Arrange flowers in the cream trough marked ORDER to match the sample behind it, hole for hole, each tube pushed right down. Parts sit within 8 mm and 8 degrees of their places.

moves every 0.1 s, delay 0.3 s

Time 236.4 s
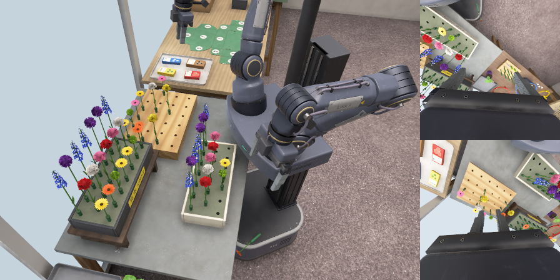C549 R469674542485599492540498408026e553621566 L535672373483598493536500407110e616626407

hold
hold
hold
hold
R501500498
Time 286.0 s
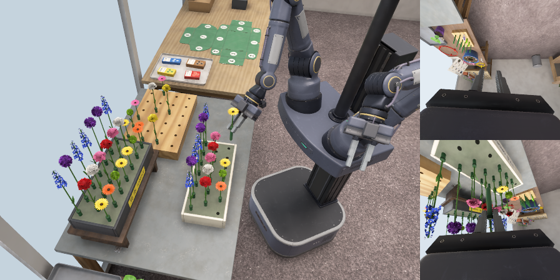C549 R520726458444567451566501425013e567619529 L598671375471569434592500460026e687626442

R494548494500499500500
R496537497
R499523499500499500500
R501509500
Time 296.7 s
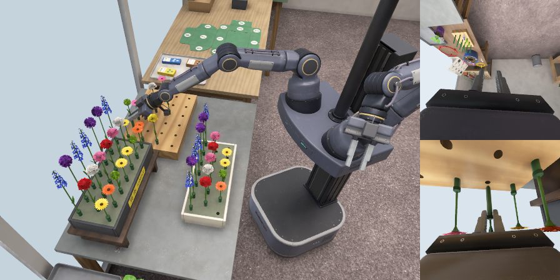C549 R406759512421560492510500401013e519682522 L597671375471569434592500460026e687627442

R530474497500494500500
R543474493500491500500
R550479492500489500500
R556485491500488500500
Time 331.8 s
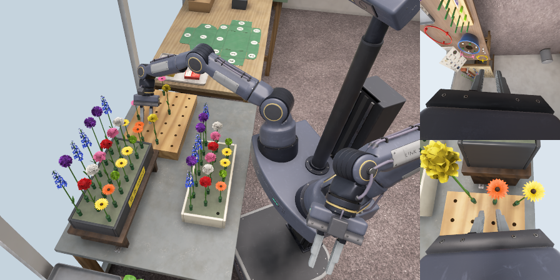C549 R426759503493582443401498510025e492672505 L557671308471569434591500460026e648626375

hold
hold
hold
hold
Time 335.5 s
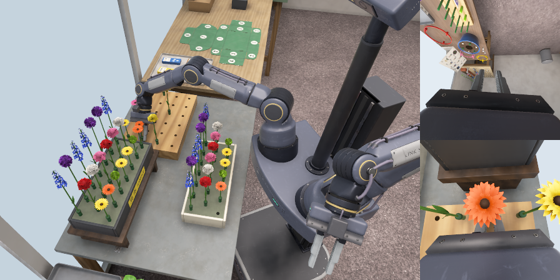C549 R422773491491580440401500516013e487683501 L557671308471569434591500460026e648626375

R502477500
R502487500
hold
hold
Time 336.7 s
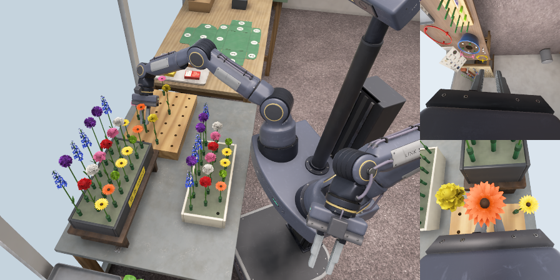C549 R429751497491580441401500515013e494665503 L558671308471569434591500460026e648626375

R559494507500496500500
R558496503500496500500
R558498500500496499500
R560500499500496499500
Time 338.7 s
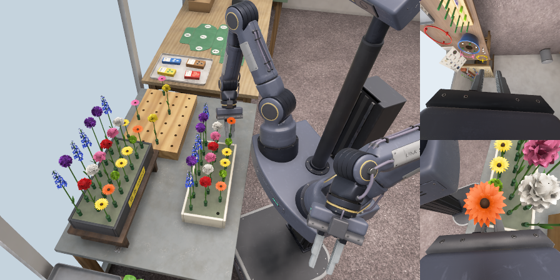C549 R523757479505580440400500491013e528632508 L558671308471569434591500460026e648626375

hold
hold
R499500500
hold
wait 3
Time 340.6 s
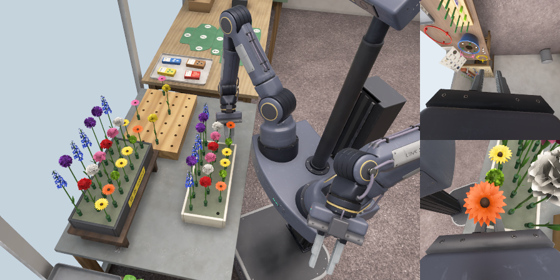C549 R523764479506579439400500491013e522639513 L558671308471569434591500460026e648626375

hold
hold
R500508500
R500517500
R500522500
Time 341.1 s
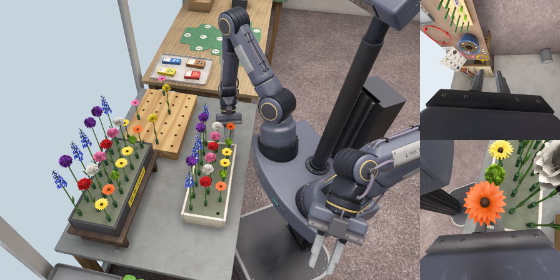C549 R523765479506579439400500491013e522640514 L558671308471569434591500460026e648626375

R501520500
R501514499
R501508500500500500513
R500503500
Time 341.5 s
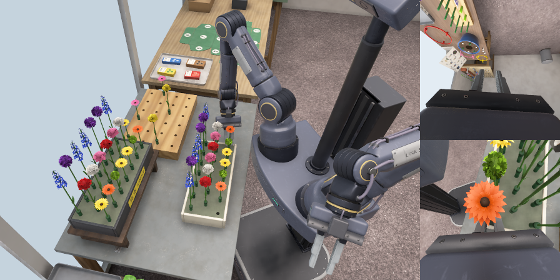C549 R523770479506579439400500491013e519646517 L558671308471569434591500460026e648626375

hold
hold
hold
hold
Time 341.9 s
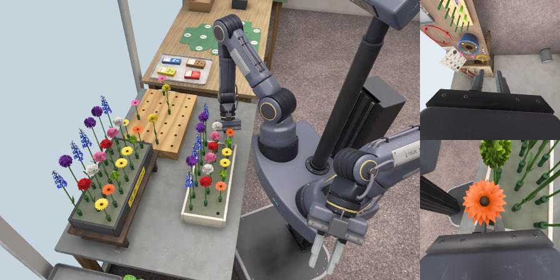C549 R523774479506579439400500491013e517650520 L558671308471569434591500460026e648626375

hold
hold
hold
hold
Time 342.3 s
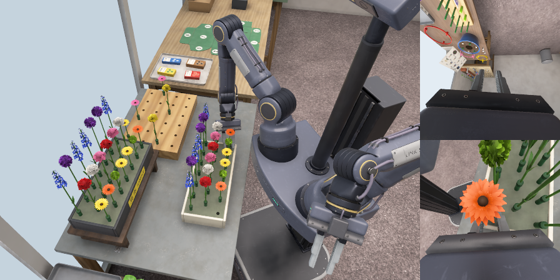C549 R523775479506579439400500491026e517650520 L558671308471569434591500460026e648626375

hold
R501499500
R500494504
R500487510
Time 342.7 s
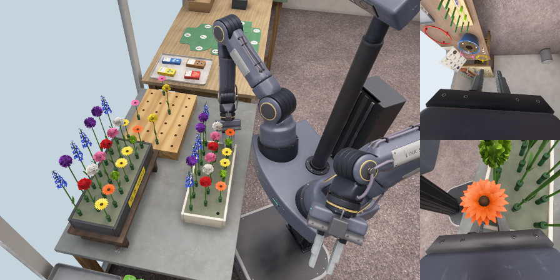C549 R523775479506579439400500491026e517650520 L558671308471569434591500460026e648626375

R498475519
R496466526
R491464528500501500500
R483469525500503500500
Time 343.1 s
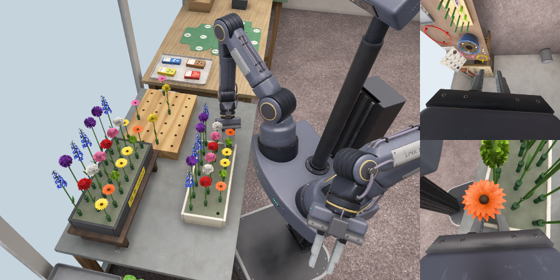C549 R523772481506579439400500491026e518648518 L558671308471569434591500460026e648626375

R467479520501505500500
R452488515501507499500
R443494511501508499500
R442497508501509499500
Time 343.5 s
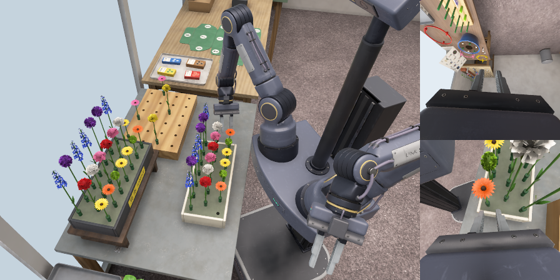C549 R519759492504579439400500493026e525636512 L558671308471569434592500460026e648626375

R443498506502509500500
R441499505502509500500
R442499505501509500500
R442499504501510500500
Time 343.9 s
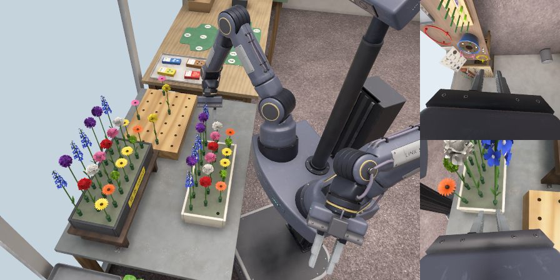C549 R498755497499580440400502503026e520637509 L558671308471569434591500460026e648626375

R441499504501510500500
R441499504501510500500
R441500504501510501500
R441500504501510501500
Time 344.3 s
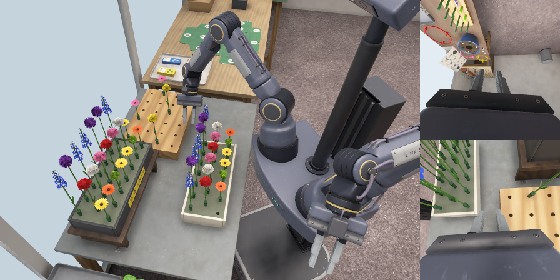C549 R474755500493581442401503516026e513642507 L558671308471569434591500460026e648626375

R442501505500511501500
R442501506500511502500
R443502507499511502500
R442503506499511502500
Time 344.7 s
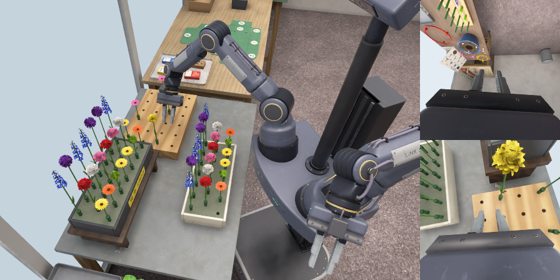C549 R449755502485582445405503530026e504650505 L558671308471569434591500460026e648626375

R445507505499511503500
R452509502499509503500
R466511499500507502500
R482510496
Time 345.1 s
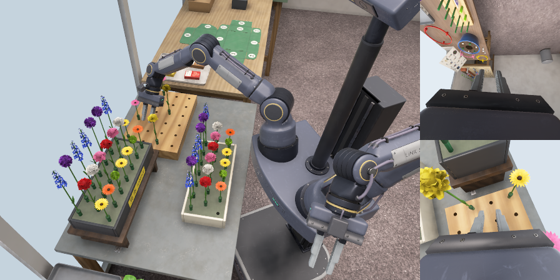C549 R425756504476581447410502544026e495664504 L558671308471569434591500460026e648626375

R493505497
R499502499
hold
hold
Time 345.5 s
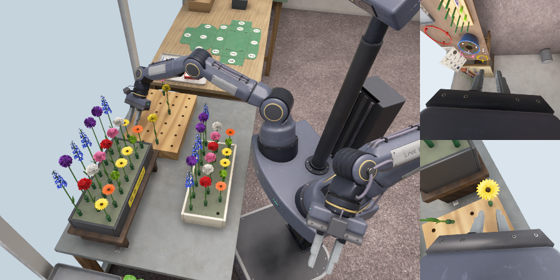C549 R410761504469580449415501552026e489676502 L557671308471569434591500460026e648626375

hold
hold
hold
R502498500
hold
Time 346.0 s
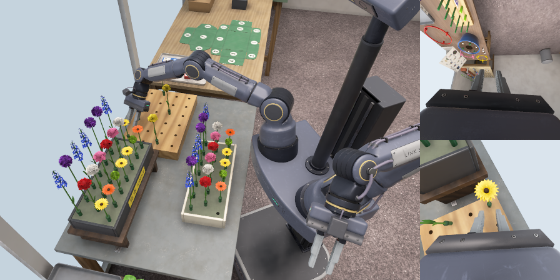C549 R409762504469580449415500552026e489677502 L558671308471569434592500460026e648626375

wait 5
R498509493
R494520485
R490528479
R489528481500500500490
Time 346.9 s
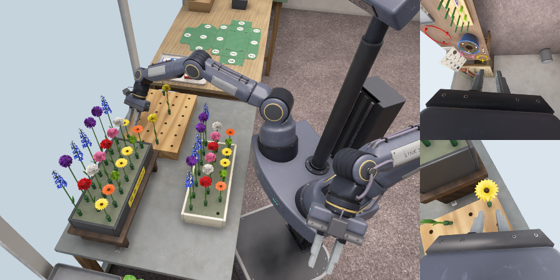C549 R409762504469580449415500552026e489677502 L558671308471569434591500460026e648626375

R493521486
R496512491
R499503497500501501500
hold
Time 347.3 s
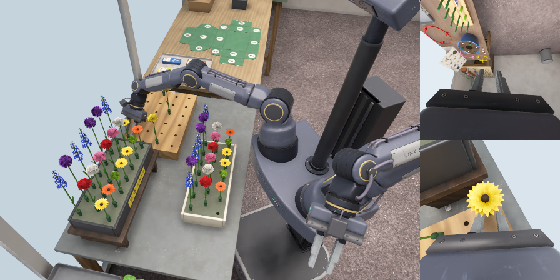C549 R405773496469580449415500552026e486686499 L557671308471569434591500460026e648626375

R501498500
hold
hold
hold
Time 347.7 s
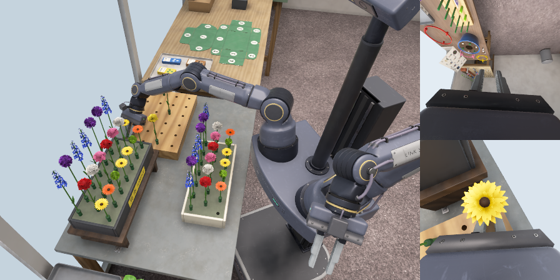C549 R404775495468580449415500553016e485689498 L558671308471569434591500460026e648626375

R501499500500500500497
R501498500
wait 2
R501499500
hold
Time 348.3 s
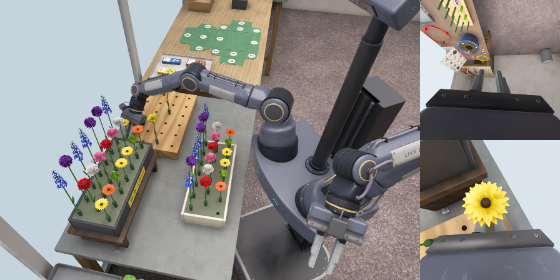C549 R404775495468580449415500553014e485689498 L557671308471569434591500460026e648626375

R502495500
R502486500
R501475499
R501467499
R501468500
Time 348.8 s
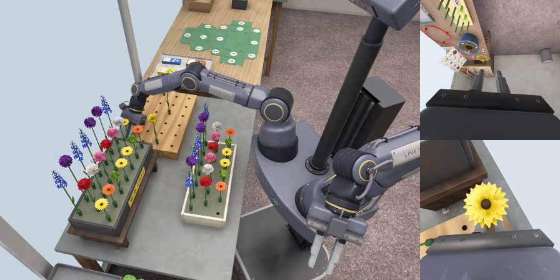C549 R404774495468580449415500553014e486688498 L557671308471569434591500460026e648626375

R501475500
R501484499
hold
hold
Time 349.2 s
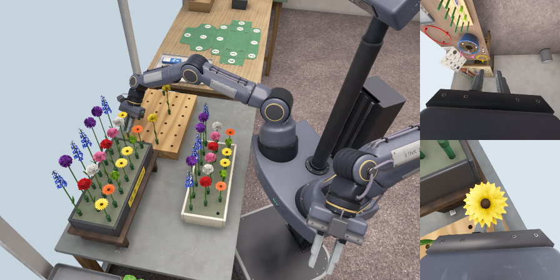C549 R404762495468580449415500553013e487679498 L558671308471569434592500460026e648626375

hold
R501497500
R503491499500499500500
R506483496500497500500
R515470490500492500500
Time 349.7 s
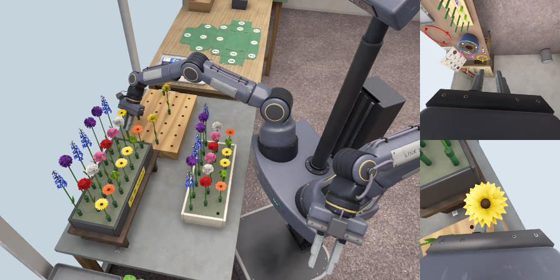C549 R404760495468580449415500553013e487677498 L557671308471569434591500460026e648626375

R525459483500487500500
R534453477500482501500
R540452472500478500500
R543453470500476500500
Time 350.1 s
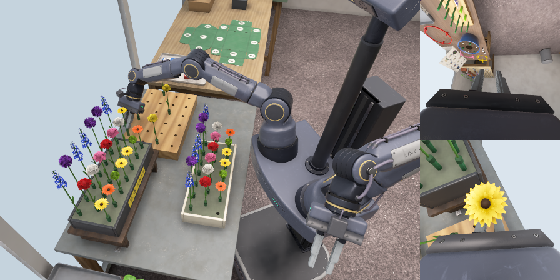C549 R407754493471580447413500549013e489671497 L557671308471569434592500460026e648626375

R545454469500475499500
R546457468500475499500
R546457467500474500500
R546459467500474500500
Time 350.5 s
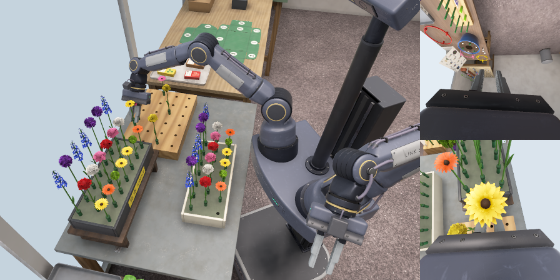C549 R421735483486580442403499522013e496653494 L558671308471569434592500460026e648626375

R547459466500474499500
R548461464500473499500
R549463464500472499500
R548466464500472499500
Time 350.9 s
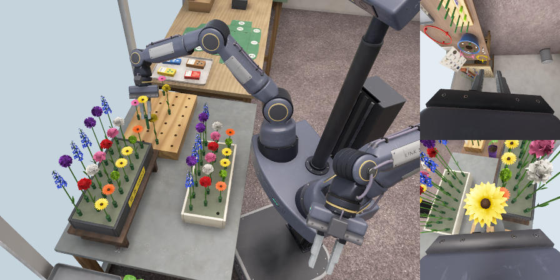C549 R439718470507580441401499487013e505639490 L558671308471569434592500460026e648626375

R549467462500470500500
R550471460500469500500
R551475460500468499500
R552480459500466499500
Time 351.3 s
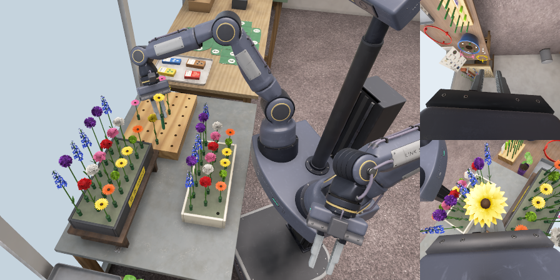C549 R458703455529580448413500451013e515629485 L558671308471569434592500460026e648626375

R550486459500465499500
R548495460500464499500
R545504460500464500500
R542513462499464500500
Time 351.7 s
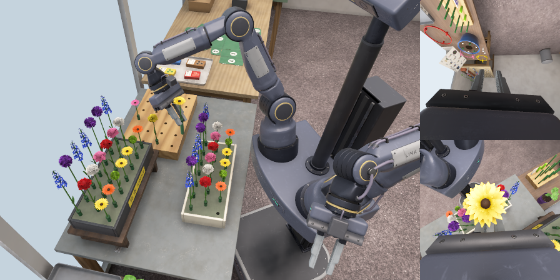C549 R479693439549580466443500418013e522623481 L558671308471569434592500460026e648626375

R538520465499464500500
R533528468500464499500
R529535470500463500500
R524542472500464500500
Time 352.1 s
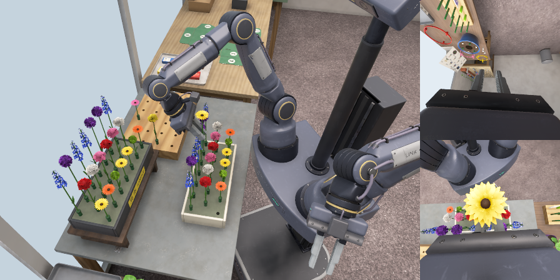C549 R497694422559580494490500400013e520623472 L558671308471569434592500460026e648626375

R519547475500465500500
R513553479500465500500
R507558483499465500500
R501562487499466500500
